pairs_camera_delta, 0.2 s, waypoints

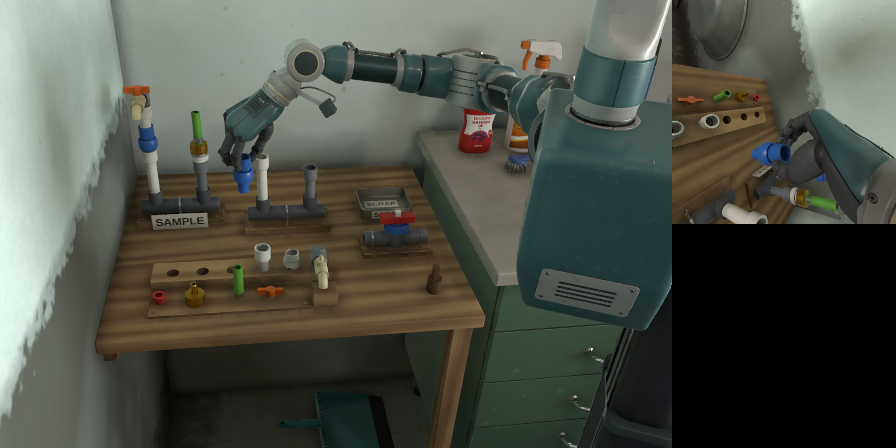R -177 -123 1232, -28 64 72, -71 37 -60, 23, tips 15 27 124, 24 64 125, 6 66 125, -10 42 56, -22 41 51. Base. Camera 793, 3 -84 -54

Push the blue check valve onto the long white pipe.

position x=+12 y=-47 z=+30 rotation rx=-0.2 ry=+3.4 rz=+2.1 grip=-15 thumb thumb_x=+2 thumb_y=+18 thumb_z=-5 index index_x=-1 index_y=-9 index_z=-2 middle middle_x=-1 middle_y=-9 middle_z=-3 ring ring_x=+0 ring_y=+0 ring_z=+0 little little_x=+0 little_y=+0 little_z=+0 | base forward=+0 left=+0 turn_left=+0.0
